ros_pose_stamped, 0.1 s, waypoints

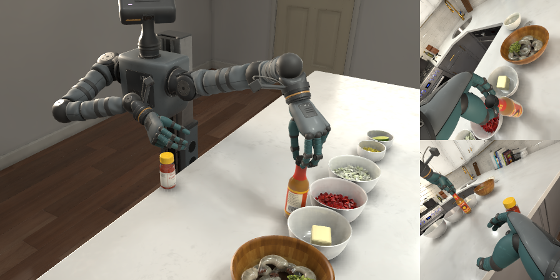R 235 282 90, -43 80 -42, 88 48 0, 70, tips 15 5 124, 24 89 125, 7 89 125, -10 40 66, -21 40 59. L 311 684 182, -1 0 -100, -54 -84 1, 23, tips 16 -28 124, 23 -65 125, 6 -66 126, -10 -43 56, -22 -42 51. Camera 1147 967 684, -74 -48 -47, -54 84 0
right_pose: {position: {x: 0.2347, y: 0.2820, z: 0.0900}, orientation: {x: -0.429, y: -0.726, z: -0.276, w: 0.462}}
right_gripper: {position: 0.0695}
right_thumb: {thumb_x: 0.0151, thumb_y: 0.0046, thumb_z: 0.1242}
right_index: {index_x: 0.0241, index_y: 0.0891, index_z: 0.1253}
right_middle: {middle_x: 0.0068, middle_y: 0.0891, middle_z: 0.1253}
right_ring: {ring_x: -0.0100, ring_y: 0.0404, ring_z: 0.0660}
right_little: {little_x: -0.0211, little_y: 0.0396, little_z: 0.0592}
left_pose: {position: {x: 0.3115, y: 0.6843, z: 0.1819}, orientation: {x: 0.960, y: -0.281, z: -0.006, w: 0.003}}
left_gripper: {position: 0.0229}
left_thumb: {thumb_x: 0.0157, thumb_y: -0.0278, thumb_z: 0.1242}
left_index: {index_x: 0.0234, index_y: -0.0649, index_z: 0.1250}
left_middle: {middle_x: 0.0061, middle_y: -0.0665, middle_z: 0.1258}
left_ring: {ring_x: -0.0100, ring_y: -0.0429, ring_z: 0.0560}
left_little: {little_x: -0.0217, little_y: -0.0415, little_z: 0.0511}

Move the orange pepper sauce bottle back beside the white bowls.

right_pose: {position: {x: 0.2345, y: 0.2817, z: 0.0900}, orientation: {x: -0.428, y: -0.725, z: -0.273, w: 0.465}}
right_gripper: {position: 0.0697}
right_thumb: {thumb_x: 0.0148, thumb_y: 0.0040, thumb_z: 0.1241}
right_index: {index_x: 0.0241, index_y: 0.0895, index_z: 0.1252}
right_middle: {middle_x: 0.0068, middle_y: 0.0893, middle_z: 0.1253}
right_ring: {ring_x: -0.0101, ring_y: 0.0402, ring_z: 0.0655}
right_little: {little_x: -0.0208, little_y: 0.0396, little_z: 0.0591}
left_pose: {position: {x: 0.3117, y: 0.6929, z: 0.1705}, orientation: {x: 0.961, y: -0.277, z: -0.006, w: 0.004}}
left_gripper: {position: 0.0089}
left_thumb: {thumb_x: 0.0168, thumb_y: -0.0440, thumb_z: 0.1198}
left_index: {index_x: 0.0225, index_y: -0.0585, index_z: 0.1230}
left_middle: {middle_x: 0.0058, middle_y: -0.0576, middle_z: 0.1223}
left_ring: {ring_x: -0.0101, ring_y: -0.0431, ring_z: 0.0558}
left_little: {little_x: -0.0210, little_y: -0.0406, little_z: 0.0521}
